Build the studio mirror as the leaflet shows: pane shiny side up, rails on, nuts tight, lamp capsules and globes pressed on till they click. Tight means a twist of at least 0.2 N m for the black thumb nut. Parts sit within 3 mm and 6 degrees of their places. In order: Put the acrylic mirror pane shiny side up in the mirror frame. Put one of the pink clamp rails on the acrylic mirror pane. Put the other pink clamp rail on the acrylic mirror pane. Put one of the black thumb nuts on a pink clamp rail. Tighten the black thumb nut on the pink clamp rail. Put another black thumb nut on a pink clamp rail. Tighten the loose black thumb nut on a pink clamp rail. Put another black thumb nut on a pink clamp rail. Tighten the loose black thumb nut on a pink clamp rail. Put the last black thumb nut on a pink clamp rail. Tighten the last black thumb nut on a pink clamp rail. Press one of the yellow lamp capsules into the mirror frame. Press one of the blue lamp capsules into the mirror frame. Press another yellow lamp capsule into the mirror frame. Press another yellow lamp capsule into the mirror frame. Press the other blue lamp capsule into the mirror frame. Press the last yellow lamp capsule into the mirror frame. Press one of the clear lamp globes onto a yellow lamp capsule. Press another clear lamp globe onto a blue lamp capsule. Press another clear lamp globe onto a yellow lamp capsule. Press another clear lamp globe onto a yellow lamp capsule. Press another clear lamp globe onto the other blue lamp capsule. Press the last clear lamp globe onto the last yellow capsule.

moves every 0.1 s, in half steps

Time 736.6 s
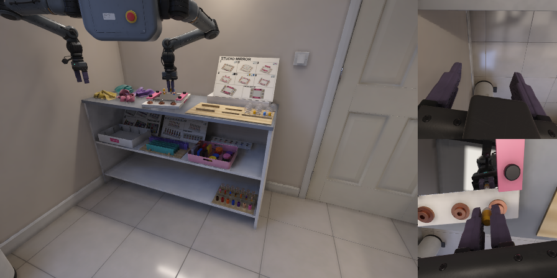C526 R432576597500600500600500495015e499479607 L284562598500600500586500448076e252461540

R392498500500472500500e378492556
R397500496500474500500e388500538
R406500490499476502500e392486529
R420500492502480501500e407484520
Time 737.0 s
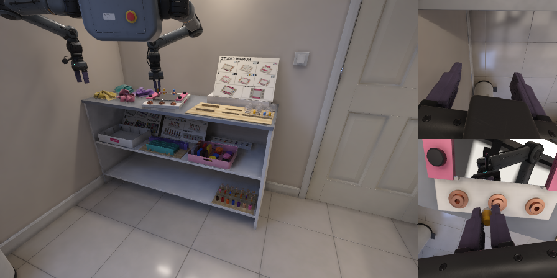C526 R408576596500600500598500517015e473477617 L284562597500600500586500448076e252461540

R435502496500484500500e427496510
R443510494499486502500
R449516496500488500500
R466520496500492500500
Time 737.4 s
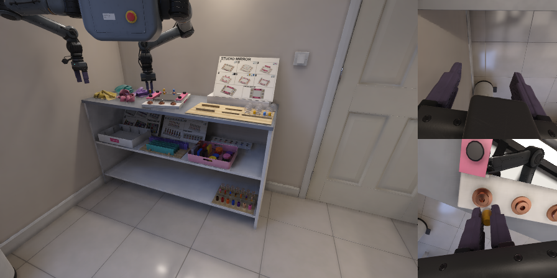C526 R397578595500600500596500526015e459478618 L285562597500600500586500448076e252461540

R482520497502494501500
R496514499
R498504499500500500500
R500500500
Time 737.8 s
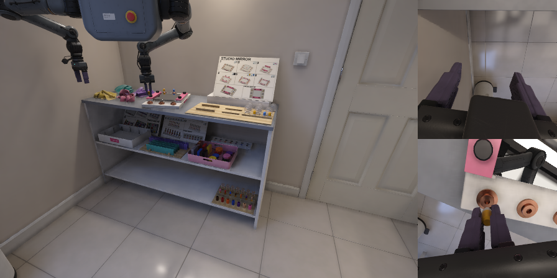C526 R394580595500600500596500529015e456480617 L284562597500600500586500448076e252461540

hold
hold
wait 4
R498518499
R498536499
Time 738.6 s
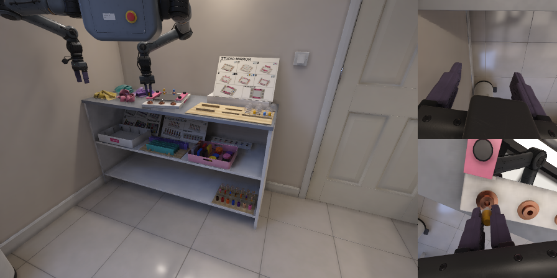C526 R394583595500600500596500529015e456481617 L284562597500600500586500448076e252461540

R498536499
R500528500500502500500
R500520500500516500500
R500512500500532500500
